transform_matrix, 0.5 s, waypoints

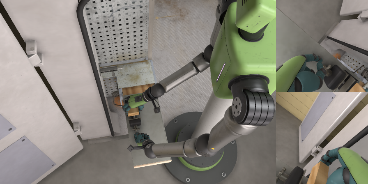R 449 -49 560, 17 6 -98, 97 17 18, 54, tips 15 10 125, 23 79 125, 6 80 125, -10 43 56, -22 41 51. L 409 42 518, 13 -97 -22, -21 -24 95, 0, tips 33 -78 95, 29 -113 120, 5 -40 64, -10 -37 59, -22 -38 55. Camera 388 602 2095, 2 -45 -89, -100 -2 -1
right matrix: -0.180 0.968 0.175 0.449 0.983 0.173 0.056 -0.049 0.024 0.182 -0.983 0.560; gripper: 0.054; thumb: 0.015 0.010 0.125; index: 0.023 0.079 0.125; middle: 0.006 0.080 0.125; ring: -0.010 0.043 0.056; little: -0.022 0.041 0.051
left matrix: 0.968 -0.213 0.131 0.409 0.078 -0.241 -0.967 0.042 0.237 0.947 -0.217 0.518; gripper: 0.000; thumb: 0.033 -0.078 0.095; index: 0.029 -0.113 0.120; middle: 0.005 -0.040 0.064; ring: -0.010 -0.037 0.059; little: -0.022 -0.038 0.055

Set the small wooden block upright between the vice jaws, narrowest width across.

right matrix: -0.179 0.971 0.155 0.448 0.983 0.173 0.052 -0.049 0.024 0.162 -0.986 0.547; gripper: 0.040; thumb: 0.018 0.051 0.114; index: 0.022 0.058 0.121; middle: 0.006 0.062 0.120; ring: -0.010 0.043 0.055; little: -0.021 0.041 0.051
left matrix: 0.968 -0.212 0.131 0.410 0.078 -0.241 -0.967 0.042 0.237 0.947 -0.217 0.519; thumb: 0.033 -0.079 0.094; index: 0.028 -0.110 0.121
